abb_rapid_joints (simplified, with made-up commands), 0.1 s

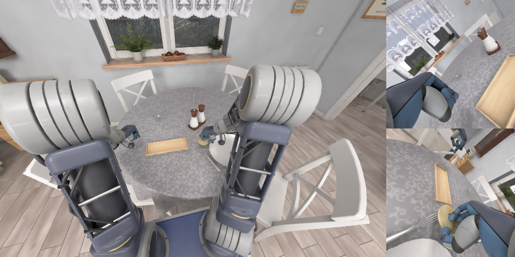R joints 33 15 9 129 61 37 -123, 584 -194 88, 3 -1 -100, 68 73 1, 9, tips 14 24 91, 15 53 92, 5 38 54, -8 35 48. L joints -8 17 -32 132 109 47 -129, 660 166 131, 28 -23 -93, -90 27 -34, 0, tips 18 -37 67, 15 -39 104, 5 -37 63, -8 -34 55. Torso joints 393. Camera 142 -18 631, 71 -16 -69, -22 -98 0
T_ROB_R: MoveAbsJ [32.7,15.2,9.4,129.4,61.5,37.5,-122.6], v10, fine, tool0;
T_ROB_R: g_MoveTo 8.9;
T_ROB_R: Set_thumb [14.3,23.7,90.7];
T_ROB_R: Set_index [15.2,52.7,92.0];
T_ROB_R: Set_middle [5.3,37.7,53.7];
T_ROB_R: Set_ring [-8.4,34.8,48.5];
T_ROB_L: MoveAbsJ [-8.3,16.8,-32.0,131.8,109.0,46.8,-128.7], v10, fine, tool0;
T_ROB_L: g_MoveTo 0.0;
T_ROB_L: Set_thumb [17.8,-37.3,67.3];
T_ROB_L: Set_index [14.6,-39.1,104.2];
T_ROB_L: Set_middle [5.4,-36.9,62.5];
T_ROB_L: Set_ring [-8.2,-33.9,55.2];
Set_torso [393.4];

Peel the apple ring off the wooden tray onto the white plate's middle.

T_ROB_R: MoveAbsJ [37.9,15.0,6.3,130.7,63.7,38.3,-125.2], v300, fine, tool0;
T_ROB_R: g_MoveTo 0.0;
T_ROB_R: Set_thumb [14.3,26.8,89.4];
T_ROB_R: Set_index [15.7,48.7,90.4];
T_ROB_R: Set_middle [5.4,37.7,53.6];
T_ROB_R: Set_ring [-8.4,35.6,47.6];
T_ROB_L: MoveAbsJ [-8.3,16.9,-32.0,131.9,109.1,46.9,-128.8], v10, fine, tool0;
T_ROB_L: Set_thumb [18.5,-37.7,67.0];
T_ROB_L: Set_index [14.1,-40.2,105.2];
T_ROB_L: Set_middle [5.5,-36.8,63.0];
T_ROB_L: Set_ring [-8.2,-33.9,55.1];
